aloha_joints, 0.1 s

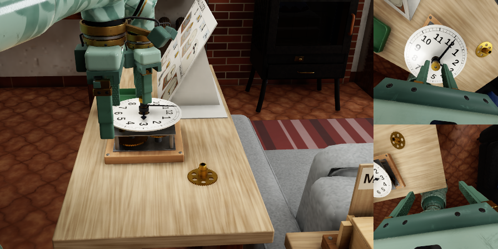R joints 133 36 -102 112 -99 105 -140, 456 -134 1001, 0 0 -100, 0 -100 0, 110. L joints 132 33 -120 108 133 -84 114, 500 152 911, 1 1 -100, 41 -91 0, 30. Torso joints 211. Base. Camera 534 -768 1304, 7 89 -46, 100 -7 1
[2.312, 0.574, -2.096, 1.883, 2.316, -1.464, 1.991, 0.28, 2.323, 0.626, -1.772, 1.954, -1.736, 1.840, -2.446, 1.00, 0.211, 0.000, 0.000, 0.000]

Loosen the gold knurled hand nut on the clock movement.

[2.238, 0.604, -2.001, 1.881, 2.295, -1.556, 1.596, 0.28, 2.324, 0.626, -1.772, 1.955, -1.736, 1.840, -2.447, 1.00, 0.211, 0.000, 0.000, 0.000]
